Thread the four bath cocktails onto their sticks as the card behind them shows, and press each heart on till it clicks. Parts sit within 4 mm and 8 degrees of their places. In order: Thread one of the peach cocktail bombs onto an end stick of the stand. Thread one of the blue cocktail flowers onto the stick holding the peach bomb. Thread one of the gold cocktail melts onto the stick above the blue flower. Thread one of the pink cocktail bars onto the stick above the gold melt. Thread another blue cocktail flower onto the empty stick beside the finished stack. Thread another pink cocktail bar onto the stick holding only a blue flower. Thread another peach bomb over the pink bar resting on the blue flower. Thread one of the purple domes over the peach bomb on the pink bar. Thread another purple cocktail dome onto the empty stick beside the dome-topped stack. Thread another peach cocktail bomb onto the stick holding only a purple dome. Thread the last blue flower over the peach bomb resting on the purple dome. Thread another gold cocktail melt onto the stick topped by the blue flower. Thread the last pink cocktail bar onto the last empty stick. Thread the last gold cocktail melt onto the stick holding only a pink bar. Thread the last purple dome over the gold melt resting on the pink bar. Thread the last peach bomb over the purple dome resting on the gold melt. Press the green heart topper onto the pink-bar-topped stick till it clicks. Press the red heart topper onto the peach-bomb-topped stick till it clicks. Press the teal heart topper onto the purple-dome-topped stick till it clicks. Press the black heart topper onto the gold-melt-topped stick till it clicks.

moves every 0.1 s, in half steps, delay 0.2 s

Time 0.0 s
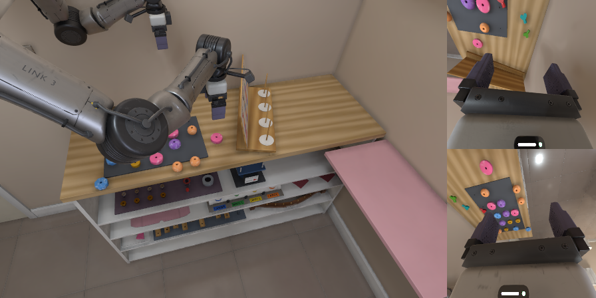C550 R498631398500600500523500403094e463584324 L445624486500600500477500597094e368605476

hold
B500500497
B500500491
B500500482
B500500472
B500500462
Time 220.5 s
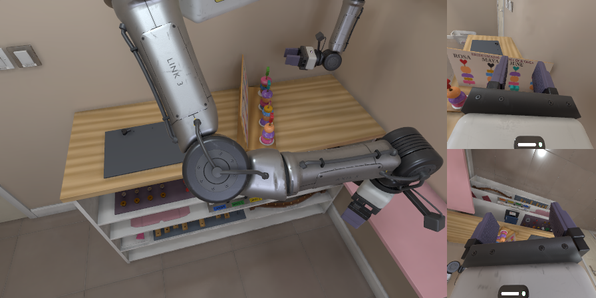C550 R581631314500600500427500432094e500584307 L568638487400496507507501600047e620559497

B481466500
B477458500
B474451500
B471446500
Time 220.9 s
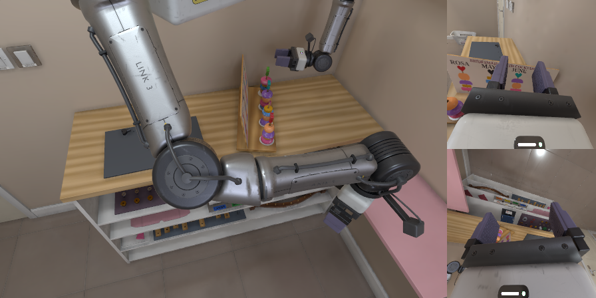C550 R569631310500600500427500432094e489584304 L555637484400496507507501600047e610559494

B468442501
B467440501
B467439500
B467441500
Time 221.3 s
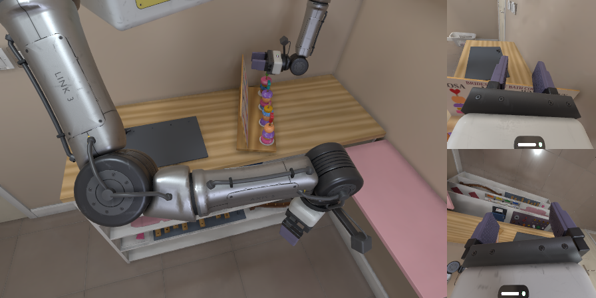C550 R543632304500600500427500432094e465584298 L529638477400496507507501600047e585559488

B469443500
B472447500
B474453500
B477460501
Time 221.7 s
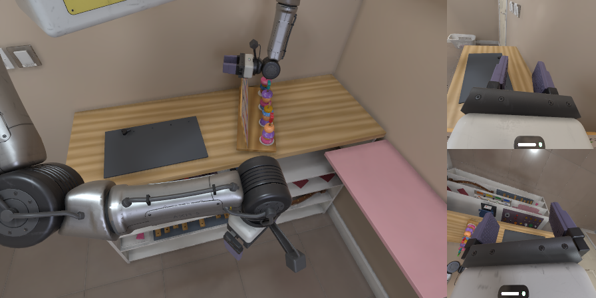C550 R515632297500600500427500432094e437584291 L502638470400496507507501600047e557559481

B482468501
B488477500
B493487500
hold
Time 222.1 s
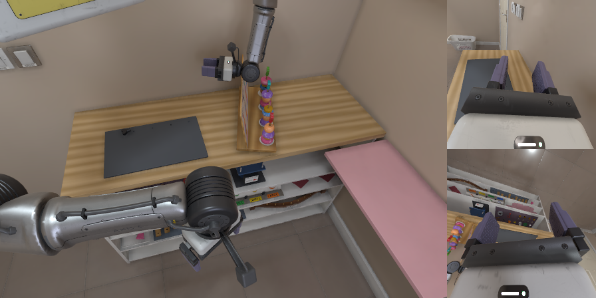C550 R497632292500600500427500431094e417584286 L483638465400496507507501600047e537559476

hold
hold
hold
hold
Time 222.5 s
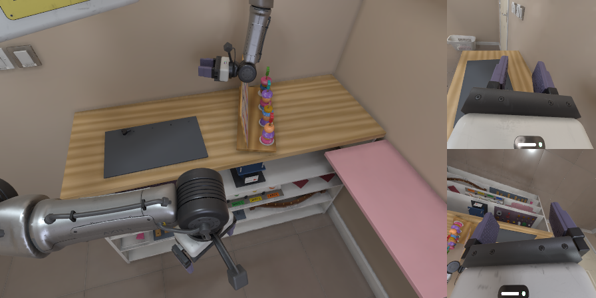C550 R496631292500600500427500431094e414584285 L482638465400496507507501600047e533559475

hold
L471516492499496487500
L438534484499490473500
L411550478500484461500
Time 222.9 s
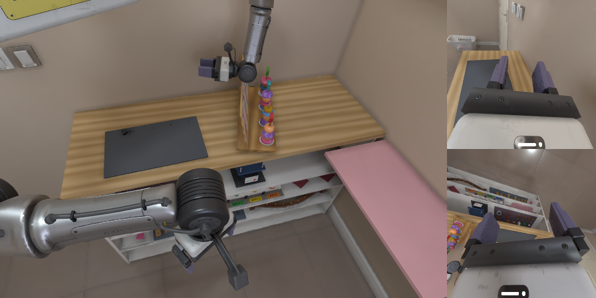C550 R495631292500600500427500431094e414584285 L481638465400497506506501600047e534559475

L400560476499482451500
L393566476501480445500
L393570476505478443500
L395570477508478442500e473542496
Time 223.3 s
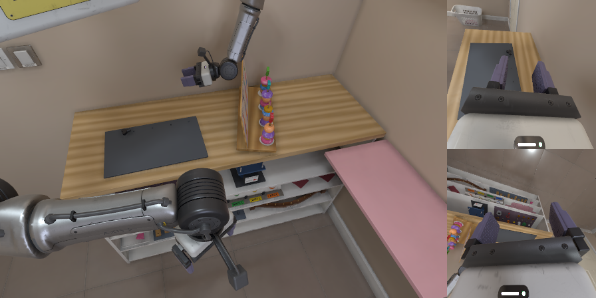C550 R495631292500600500427500431094e414584285 L462649460404527495495501600047e530560478

L402566477509480444500e479558471
L421552478507484454500e496566442
L443536481504486469500e509568412
L461528486504488476500e507566408
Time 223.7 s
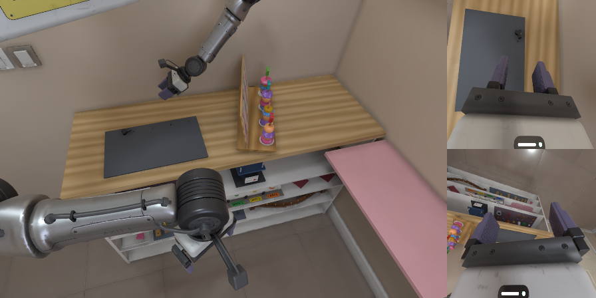C550 R495631292500600500427500431094e414584285 L440663455423562486481500598047e525569477

L466530494507492476500e489558432
L453532494508492471500e462556460
L429546488512486462500e421570480
L407560480515482452500e380582498
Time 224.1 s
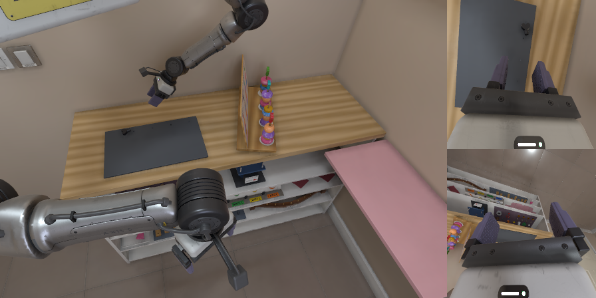C550 R495631292500600500427500431094e414584285 L430670452437576482473501596047e524582461

L395564479520480446500e351582505
L398562483523480445500e333566510
L405558483524480451500e326550503
L415554486522482457500e332530504
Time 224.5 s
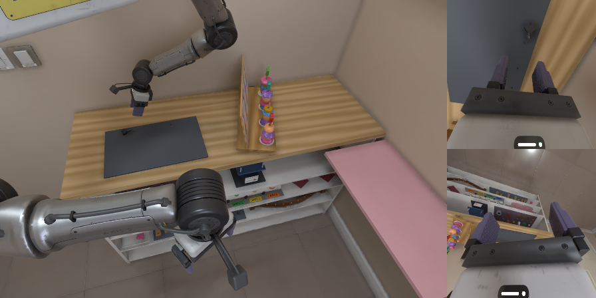C550 R495631292500600500427500431094e414584285 L411682448469594487461501592047e502598459

L440548488515488467500e364514504
L462540496512492479500e404504502
L487522498e452500499
hold
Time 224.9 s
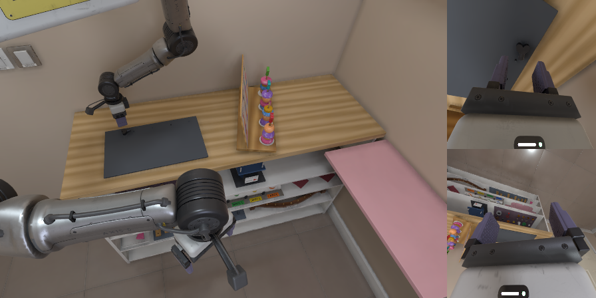C550 R495632292500600500427500431094e414584285 L395693446498600499452500587047e468606460

L502500501
hold
L500506500
L501528498500502500500e479498503
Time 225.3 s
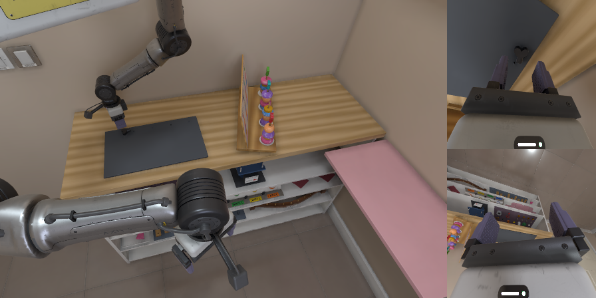C550 R495631292500600500427500431094e414584285 L394695446500600500450500587047e462605460

L501550498500504500500e460496502
L499556502e453496497
L500552500e455500491
L500538500e465500491
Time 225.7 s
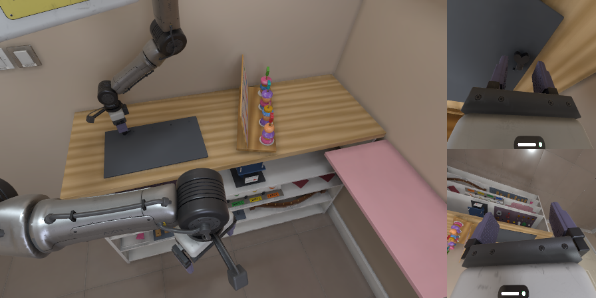C550 R495631292500600500427500431094e414584285 L394702446500600500452500588047e457605460

L500522500e477500494
L500510500
hold
hold
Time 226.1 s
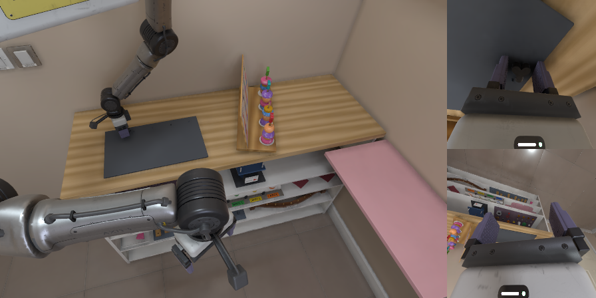C550 R495631292500600500427500431094e414584285 L394709446500600500452500588047e450605458

L500500500500500500482
hold
hold
hold
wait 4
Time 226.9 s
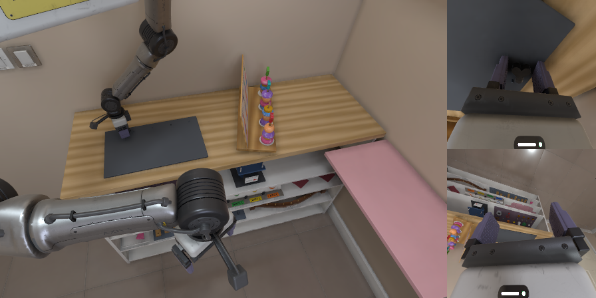C550 R495631292500600500427500431094e414584285 L394710446500600500452500588047e449605458

hold
hold
L500500500500500500496
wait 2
L503472499
L511442498497502505500
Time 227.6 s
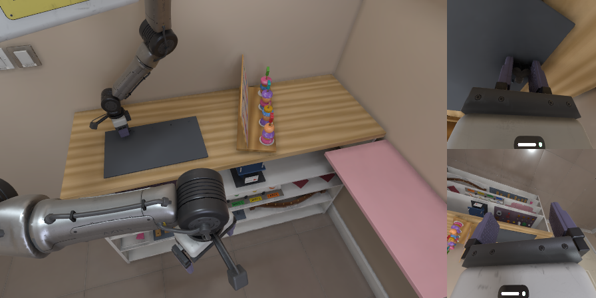C550 R495631292500600500427500431094e414584285 L394710446500600500452500588031e449605458

L538426497488508521500
L566422492481514538500e651476555
L587420487477520547500e680466538
L589422486477522555500
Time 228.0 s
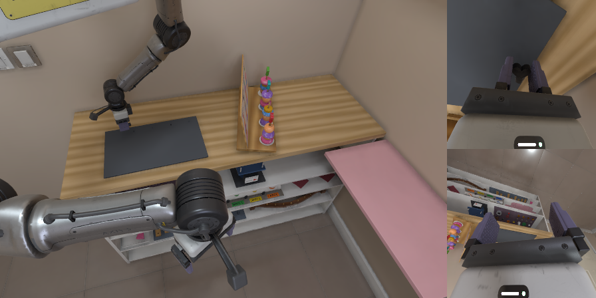C550 R495632292500600500427500431094e414584285 L398698445490599495455500590031e460602466

L579430486479518551500
L571438488484516545500e643462464
L564440491487516544500e637466438
L577436490487518547500e634456427
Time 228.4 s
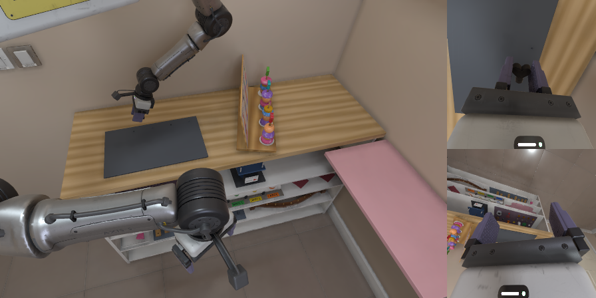C550 R495631292500600500427500431094e414584285 L416682442455588485468500595031e496594471

L585428493488518553490e625442430
L592422493489520558500e609430443
L594418494492522562500e586426474
L598414494494522562500e558430508
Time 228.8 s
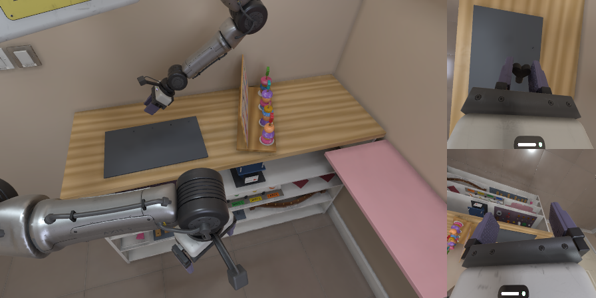C550 R495631292500600500427500431094e414584285 L432668440426565485480501598031e523585458

L599414497497524561500e534440528
L597418496498524559500e515458532
L593424495499520555500e506474523
L574438497501516544500e506486509
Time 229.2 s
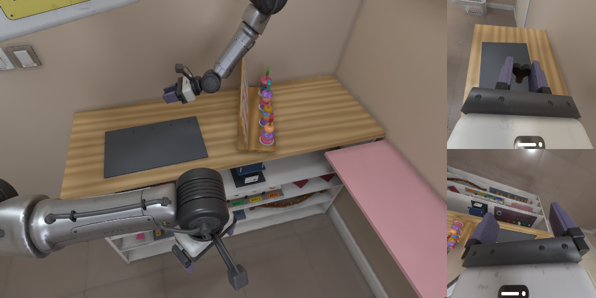C550 R495631292500600500427500431094e414584285 L453650439404527496496500600031e537570458

L556454497501512534500
L531474497501508520500
hold
hold
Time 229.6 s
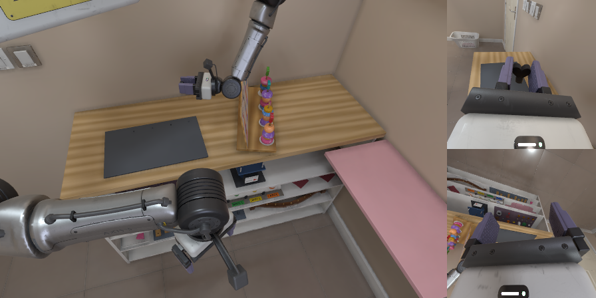C550 R495632292500600500427500431094e414584285 L467638438400498507507500600031e538566461

hold
hold
L502500501
L502502501
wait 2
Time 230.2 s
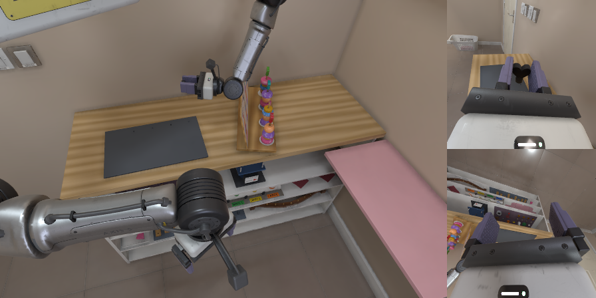C550 R495631292500600500427500431094e414584285 L467638438400497508508500600031e539566460

hold
B501502500
B505508500
B510517500
B515527500
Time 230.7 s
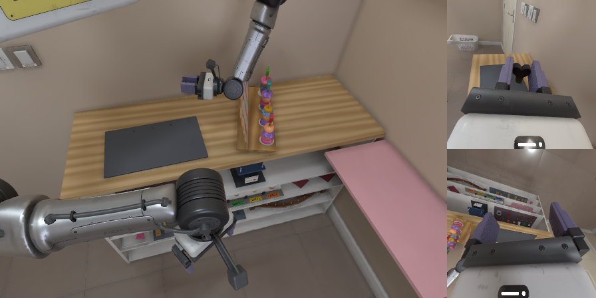C550 R495631292500600500427500431094e414584285 L467638438400497507507500600031e539566460

B519536500
B523543501
B527549501
B530554500
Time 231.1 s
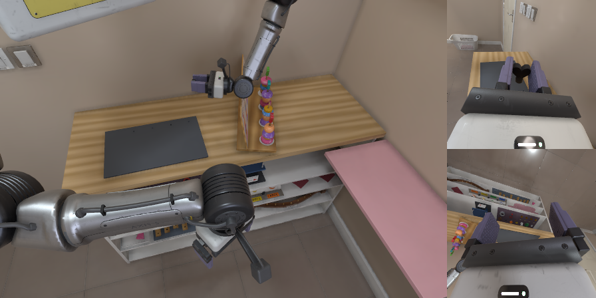C550 R507632294500600500427500431094e425584288 L479638441400497508508500600031e550566463

B532558500
B533560501
B534560501
B533558500
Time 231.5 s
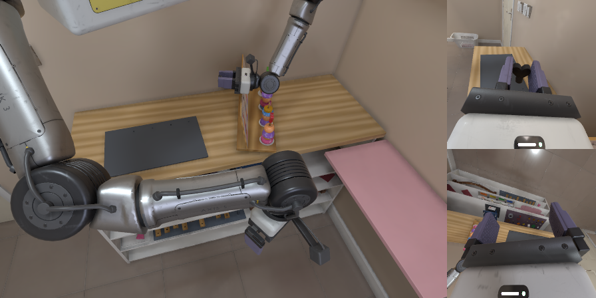C550 R532631301500600500427500431094e450584294 L504638447400497507507500600031e575566470

B530556500
B528552500
B526545501
B522538501
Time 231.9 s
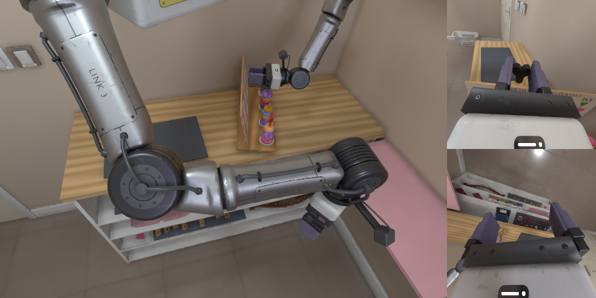C550 R560631308500600500427500431094e478584301 L532638454400497507507500600031e603566477

B517531500
B512523500
L498500499 B507513500
hold
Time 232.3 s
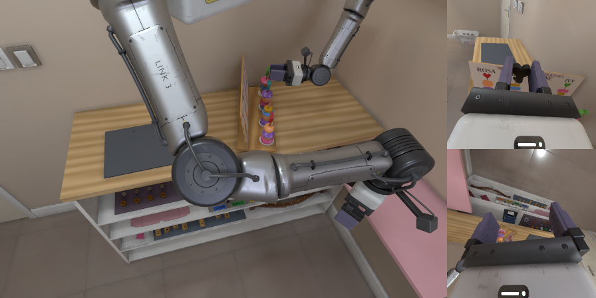C550 R579631313500600500428500431094e498584306 L551638460400497507507500600031e622566482

hold
hold
hold
hold
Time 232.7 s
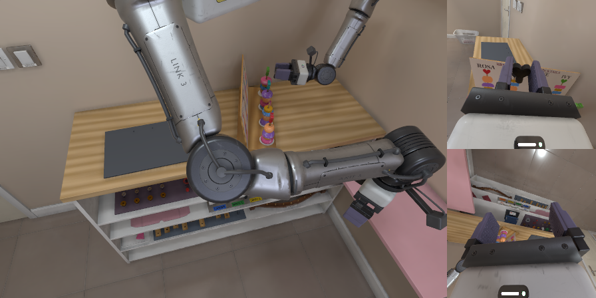C550 R583631314500600500427500431094e501584307 L554638460400497507507500600031e625566483

hold
L500522500
L500546500
L497568498
